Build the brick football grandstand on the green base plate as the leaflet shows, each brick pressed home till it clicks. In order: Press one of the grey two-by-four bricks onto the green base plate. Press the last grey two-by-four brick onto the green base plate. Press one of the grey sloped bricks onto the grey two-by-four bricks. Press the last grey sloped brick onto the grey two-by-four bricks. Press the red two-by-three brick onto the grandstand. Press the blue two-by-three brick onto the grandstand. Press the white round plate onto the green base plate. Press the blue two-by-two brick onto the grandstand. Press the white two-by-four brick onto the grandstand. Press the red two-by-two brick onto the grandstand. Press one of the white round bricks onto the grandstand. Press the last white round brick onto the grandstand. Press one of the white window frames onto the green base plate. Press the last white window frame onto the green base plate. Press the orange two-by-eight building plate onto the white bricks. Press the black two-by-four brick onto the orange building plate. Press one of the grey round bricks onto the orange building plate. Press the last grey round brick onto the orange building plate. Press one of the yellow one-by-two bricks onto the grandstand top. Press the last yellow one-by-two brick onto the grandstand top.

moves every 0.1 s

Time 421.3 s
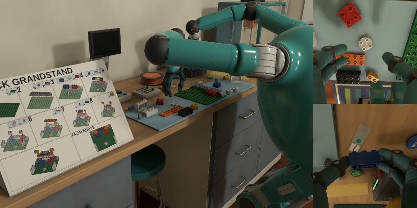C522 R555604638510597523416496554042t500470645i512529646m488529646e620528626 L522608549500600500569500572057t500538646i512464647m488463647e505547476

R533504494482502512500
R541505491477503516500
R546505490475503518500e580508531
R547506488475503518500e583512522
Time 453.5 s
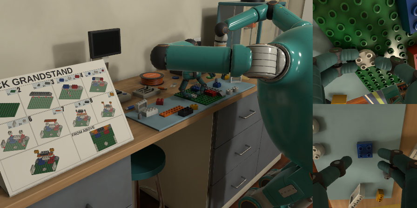C522 R581608615500600500427500568041t500470645i512528646m488529646e649528640 L545622571511599495594491532023t500523630i512484629m488482631e508559506

L500500499t500500501i500500501m500500501
Lt500502500i500498500m500498500
Lt500503500i500497500m500497500
Lt500504500i500496500m500495500
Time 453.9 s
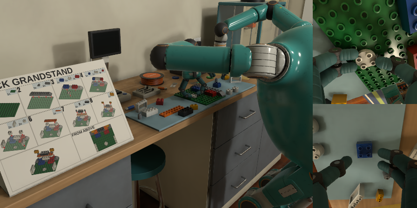C522 R581608616500600500427500568041t500470645i512528646m488529646e649528640 L545622571512599494594491532026t500524630i512483630m488481631e508559506

L500500500t500508500i500490501m500491500
Li500487501m500492500
Lt500503500i500487501
Li500489501
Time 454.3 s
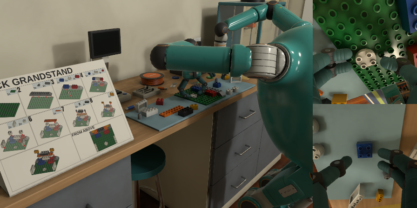C522 R581608616500600500427500568041t500470645i512528646m488529646e649528640 L545622570512599494594491531042t500531630i512473630m488472631e508559506

L500500500i500492501
L500495500
L500491500500500501500
L501491500504500506500i500502501
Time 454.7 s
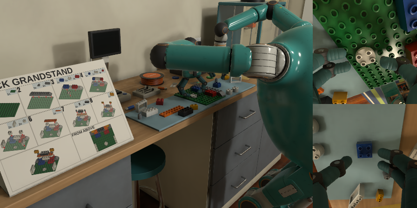C522 R581608616500600500427500568041t500470645i512528646m488529646e649528640 L545620571511599494595491531045t500531630i512465630m488471631e508558506

L503495501506499511500i500505501
L502498501505499509500i500505500
hold
L500500500
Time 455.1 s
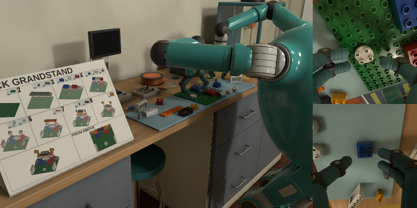C522 R581608616500600500427500568041t500470645i512528646m488529646e649528640 L546619571500600501595500532043t500531630i512470631m488471631e509556506

Lt500495500i500504500m500505500
Lt500487500i500512500m500512500
Li500512500m500512500
Lt500491500i500512500m500512500
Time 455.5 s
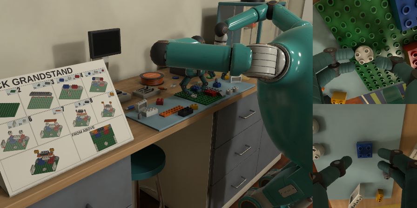C522 R581608616500600500427500568041t500470645i512528646m488529646e649528640 L546619571500600501595500532024t500521630i512479631m488480631e509556506

Lt500494500i500505500m500506500
Lt500495500i500505500m500505500
Lt500505499i500502499m500502499
Lt500502497i500505498m500505498
